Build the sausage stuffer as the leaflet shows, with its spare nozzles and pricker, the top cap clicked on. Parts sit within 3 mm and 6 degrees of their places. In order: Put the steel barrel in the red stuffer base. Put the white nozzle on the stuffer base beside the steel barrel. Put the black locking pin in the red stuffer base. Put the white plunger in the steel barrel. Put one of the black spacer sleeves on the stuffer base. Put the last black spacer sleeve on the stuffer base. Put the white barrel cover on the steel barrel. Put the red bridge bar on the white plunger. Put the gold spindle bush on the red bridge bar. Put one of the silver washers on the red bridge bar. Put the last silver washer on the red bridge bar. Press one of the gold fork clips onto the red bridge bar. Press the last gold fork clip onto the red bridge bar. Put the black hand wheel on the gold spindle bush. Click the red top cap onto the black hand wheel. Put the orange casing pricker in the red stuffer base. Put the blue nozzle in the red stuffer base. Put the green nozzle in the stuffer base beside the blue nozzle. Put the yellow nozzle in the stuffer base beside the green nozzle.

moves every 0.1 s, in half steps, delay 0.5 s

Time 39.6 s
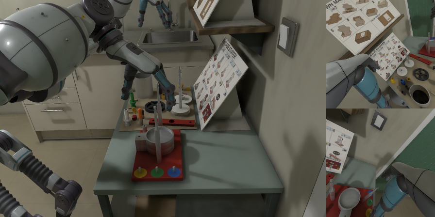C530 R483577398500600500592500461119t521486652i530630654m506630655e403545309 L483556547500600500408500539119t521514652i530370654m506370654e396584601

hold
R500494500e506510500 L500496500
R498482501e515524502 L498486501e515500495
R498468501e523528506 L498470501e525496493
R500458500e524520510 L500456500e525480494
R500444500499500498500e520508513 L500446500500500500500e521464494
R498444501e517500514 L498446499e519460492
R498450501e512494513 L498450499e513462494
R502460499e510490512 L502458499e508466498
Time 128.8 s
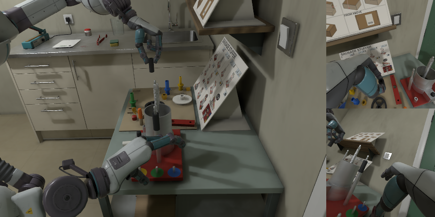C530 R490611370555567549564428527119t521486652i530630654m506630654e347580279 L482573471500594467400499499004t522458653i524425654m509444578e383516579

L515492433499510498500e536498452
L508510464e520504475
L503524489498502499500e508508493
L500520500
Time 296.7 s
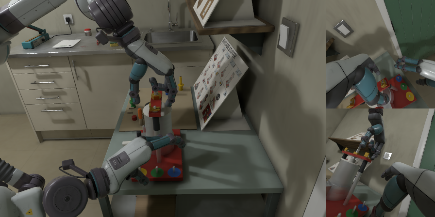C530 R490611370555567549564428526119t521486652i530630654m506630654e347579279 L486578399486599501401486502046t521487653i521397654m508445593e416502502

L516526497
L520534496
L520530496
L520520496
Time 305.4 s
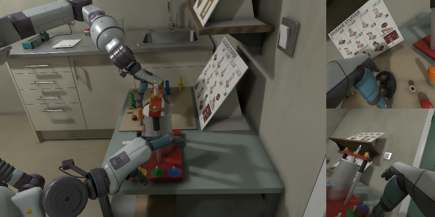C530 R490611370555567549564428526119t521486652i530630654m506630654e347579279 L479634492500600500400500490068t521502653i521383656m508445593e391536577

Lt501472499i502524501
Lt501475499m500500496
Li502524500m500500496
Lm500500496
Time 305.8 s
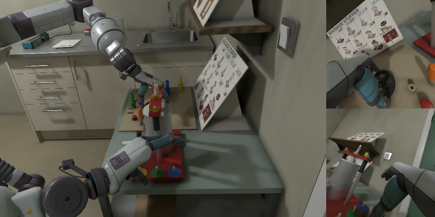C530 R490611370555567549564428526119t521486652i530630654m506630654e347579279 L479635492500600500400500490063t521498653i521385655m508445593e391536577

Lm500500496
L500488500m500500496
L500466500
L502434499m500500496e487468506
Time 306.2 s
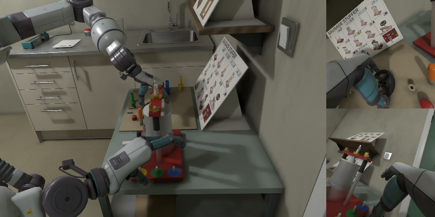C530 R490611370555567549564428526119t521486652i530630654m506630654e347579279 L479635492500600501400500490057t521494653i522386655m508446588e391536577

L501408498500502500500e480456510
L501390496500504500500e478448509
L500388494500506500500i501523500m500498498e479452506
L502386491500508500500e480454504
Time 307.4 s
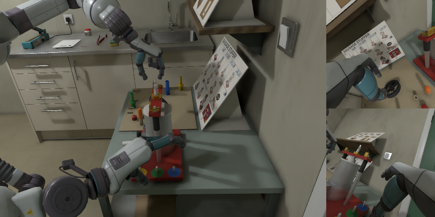C530 R490611370555567549564428526119t521486652i530630654m506630654e347579279 L480592489500600500400500499023t522471652i523411655m508444578e383517579

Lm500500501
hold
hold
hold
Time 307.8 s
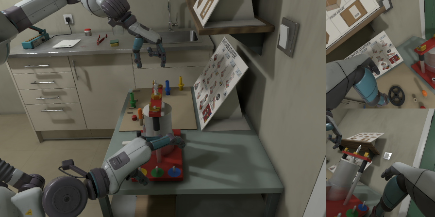C530 R490611370555567549564428526119t521486652i530630654m506630654e347579278 L480584487500600500400500503053t521492653i521391655m508445591e383515578

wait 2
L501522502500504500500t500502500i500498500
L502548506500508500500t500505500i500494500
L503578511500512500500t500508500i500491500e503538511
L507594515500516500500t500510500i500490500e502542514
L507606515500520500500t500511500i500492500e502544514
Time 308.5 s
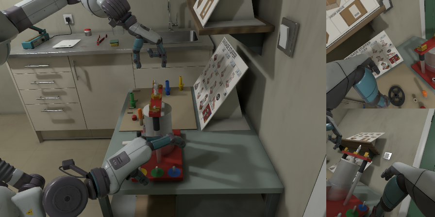C530 R490611370555567549564428526119t521486652i530630654m506630654e347579279 L480584487500600500400500503055t521494653i521391655m508445593e383515578

L506608513498522501500t500511499i500490498e502548514
L505604511498520501500e507550508
L505600511500516500500e509544503
L504580507499510498500e507532502
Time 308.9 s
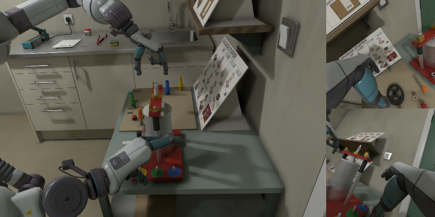C530 R490611370555567549564428526119t521486652i530630654m506630654e347579279 L481597489500600501401500511068t521502653i521381655m508445593e384521580

L501558502
L500528500
L498512501500500500500
hold
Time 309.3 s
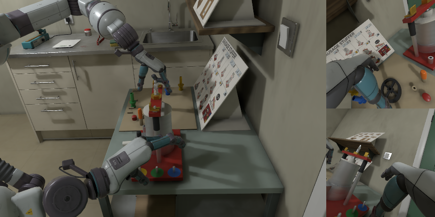C530 R490611370555567549564428526119t521486652i530630654m506630654e347579279 L482619491500600501403499525082t521512652i521374654m508445593e385531582

hold
hold
hold
hold
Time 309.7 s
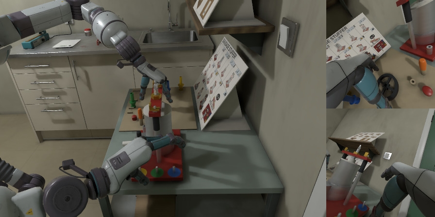C530 R490611370555567549564428526119t521486652i530630654m506630654e347579279 L482627491500600500404500527082t521513652i521374654m508445593e386534581

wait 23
L500522500t500495501i500501500
L501544498500498500500t500492501i500505501
L501548498t500489501i500507500
L501532498t500489500i500507499
L500514500t500489500i500506499
Lt500496500i500503500
Lt500497500i500503500
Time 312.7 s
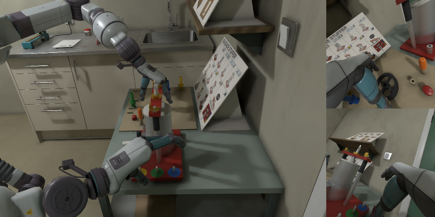C530 R490611370555567549564428526119t521486652i530630654m506630654e347579279 L482631491500600500404500526075t522508653i522380655m508445593e387536581

Lt500488501i501513501m500500497
Lt500478501i501522501m500501496
Lt501475500i502524500
Lt501475499i502525500m500500496
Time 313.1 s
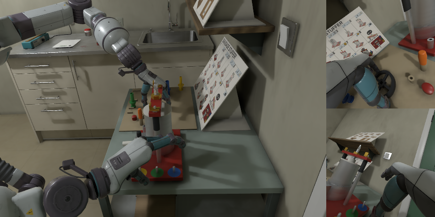C530 R490611370555567549564428526119t521486652i530630654m506630654e347579279 L482635491500600500403500526062t522498653i521385655m508445593e388539581

Lm500500496
L500496500m500500496
L500478500m500500496e496482499
L500452500e492474502
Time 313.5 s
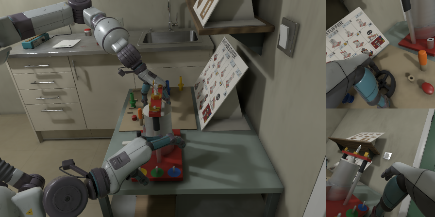C530 R490611370555567549564428526119t521486652i530630654m506630654e347579279 L482635491500600500403500526059t522496654i521387655m508446589e388539581

L502420499500502500500m500500496e485464507
L501400498e481456508
L501390496500504500500m500499497e482448503
L500390492500506500500e482454503
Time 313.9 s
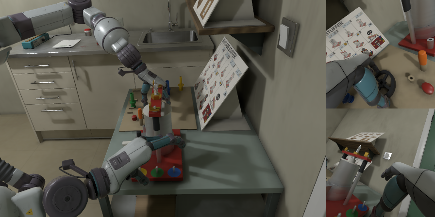C530 R490611370555567549564428526119t521486652i530630654m506630654e347579279 L482634491500600500403500526059t522496653i522387655m508446584e388538581

L501386489500508500500e485458500
L500388485501508502500e489460497
L501388481501510502500e493458492
L501390475501512502500e498458486
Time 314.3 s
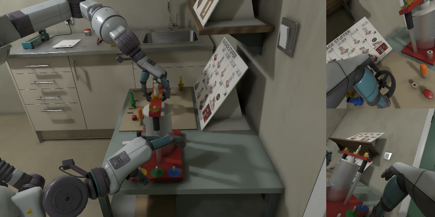C530 R490611370555567549564428527119t521486652i530630654m506630654e347579279 L482615491500600500404500528059t522496653i522387655m508446580e384529582

L505392467500514500500e504458480
L504398457500514500500e511460474
L506406442500516500500e521462465
L504418430501518502500e529464456
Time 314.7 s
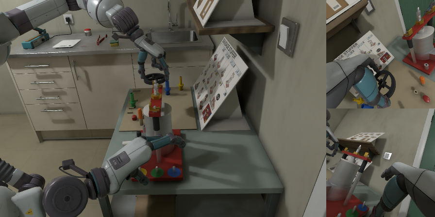C530 R490611370555567549564428527119t521486652i530630654m506630654e347580279 L482593488500600500406500533060t522496653i522387655m508445579e382521582

L508434414501520502500e536468447
L508446402500522500500e542470439
L508460395500522500500e546478436
L508468393498520501500e548484431
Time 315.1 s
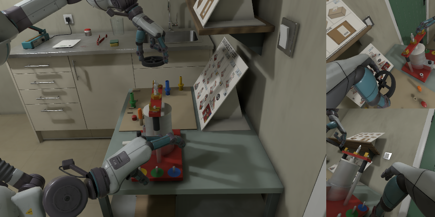C530 R490611370555567549564428527119t521486652i530630654m506630654e347579279 L483571479500600500410500543060t522496653i522387655m508445579e384513577

L507476391498520501500e550492429
L507478391500522500500e548492425
L508480389500524500500e547494421
L507484391500524500500e545498420
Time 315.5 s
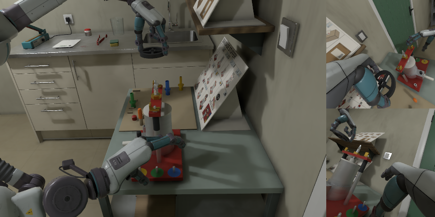C530 R490611370555567549564428526119t521486652i530630654m506630654e347579279 L485560460500600501417499556060t522496653i522387655m508445579e392506564

L506498400498528501500e543514429
L506512415498528499500e540526440
L506534442499526498500e534534459
L504548465500520500500e524534476
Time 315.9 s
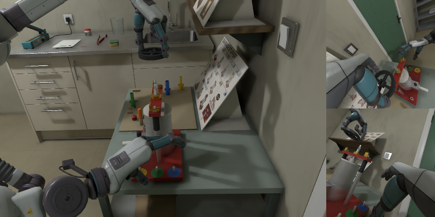C530 R490611370555567549564428527119t521486652i530630654m506630654e347579279 L486555438499600501427499568060t522496653i522387655m508445579e402504549

L502552485498512501500
L501544496
L499526502
hold
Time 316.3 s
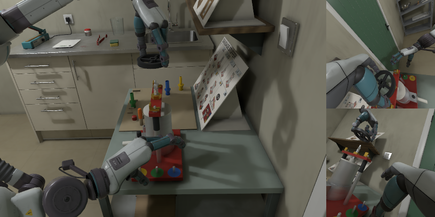C530 R490611370555567549564428526119t521486652i530630654m506630654e347580278 L488557420500600501441499581060t522496653i522387655m508445579e411509536

L500500500
hold
hold
hold
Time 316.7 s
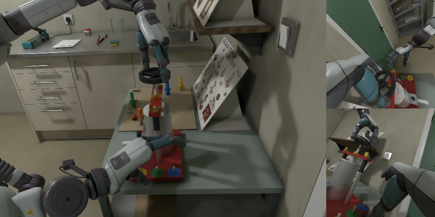C530 R490611370555567549564428527119t521486652i530630654m506630654e347579279 L488566419499600501446499584060t522496653i522387655m508445579e413514535

hold
L498508501
L498516501499502498500
L501522502
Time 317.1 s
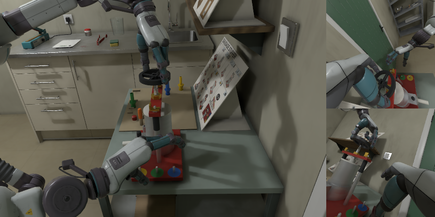C530 R490611370555567549564428526119t521486652i530630654m506630654e347579279 L488566418499600500446499584060t522496653i522387655m508445579e413514535

L501520502499500498500
L500516500500494500500
L499508498500490500500e496488499
L499502498500486500500e493478498
L498500501500484500500
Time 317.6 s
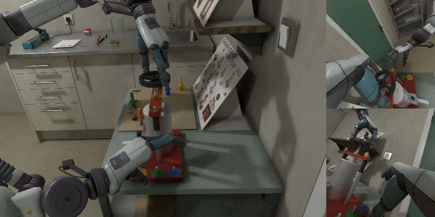C530 R490611370555567549564428526119t521486652i530630654m506630654e347579279 L488569419500600500446500584060t522496653i522387655m508445579e413516536

L498500501500482500500
L500500500500480500500
L500500500500480500500
L500500500500478500500
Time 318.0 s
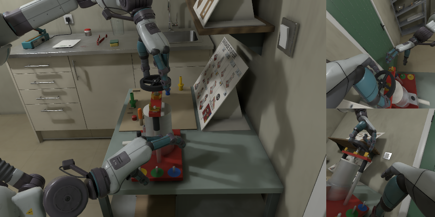C530 R490611370555567549564428526119t521486652i530630654m506630654e347579279 L488571419500600500441500581060t522496653i522387655m508445579e413514536

L498500501499476498500e489466491
L500500500501472498500
L498500501502470499500
L500502500500470500500
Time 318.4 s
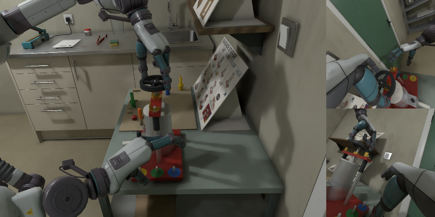C530 R490611370555567549564428526119t521486652i530630654m506630654e347579279 L488571419500600500431500572060t522496653i522387655m508445579e411510535

L500502500500474500500
L500502500500482500500
L500502500500498500500
L500502500502512499500
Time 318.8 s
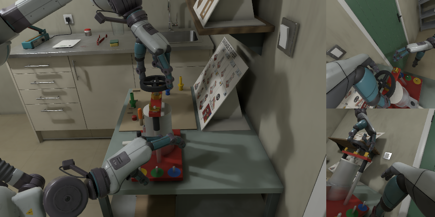C530 R490611370555567549564428526119t521486652i530630654m506630654e347579279 L488571419500600500418500558060t522496653i522387655m508445579e410503533

L501500502500518500500e503512510
L501500502500518500500
L500498500500512500500
L500500500500506500500
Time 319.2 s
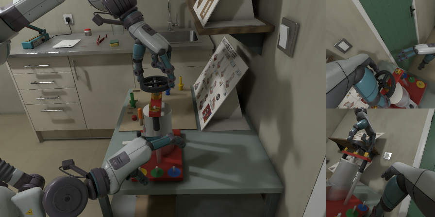C530 R490611370555567549564428526119t521486652i530630654m506630654e347579279 L488572419500600500412500547060t522496653i522387655m508445579e409501531

hold
hold
hold
hold
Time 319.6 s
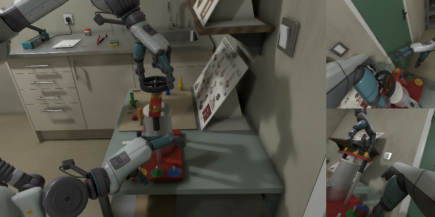C530 R490611370555567549564428527119t521486652i530630654m506630654e347579279 L488572419500600501418500557060t522496653i522387655m508445579e410503533

hold
L498500499
hold
hold
hold
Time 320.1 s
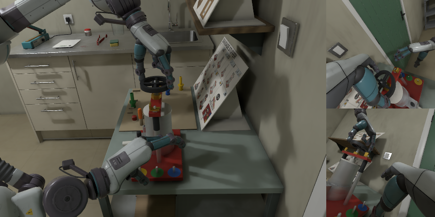C530 R490611370555567549564428526119t521486652i530630654m506630654e347579279 L488572419500600500418500558060t522496653i522387655m508445579e410504533

L500506500t500488501i500512501
L500510500t500499500i500501500
L500510500t500501500i500499500
L500502500
L500498500t500501500i500499500
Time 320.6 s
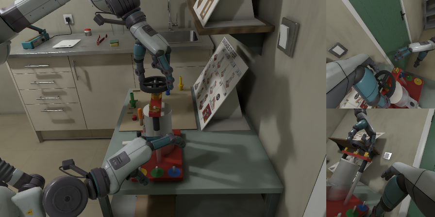C530 R490611370555567549564428526119t521486652i530630654m506630654e347579279 L488572419500600500418500558060t522496653i522387655m508445579e410504533

L500492500
L500480500t500505500i500496500m500500501
L498468501t500509500i500493500m500501506e493484498
L498464501t500510500i500491500m500502509e491482498
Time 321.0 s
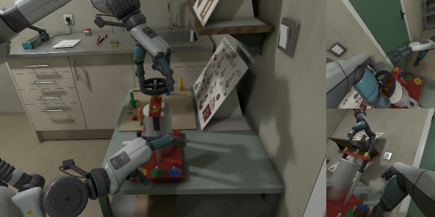C530 R490611370555567549564428526119t521486652i530630654m506630654e347579279 L488574419500600500418500558063t522498653i522385655m508445579e410505533

L498468499m500501509e493484498
L498480499m500500507
hold
Lm500499503
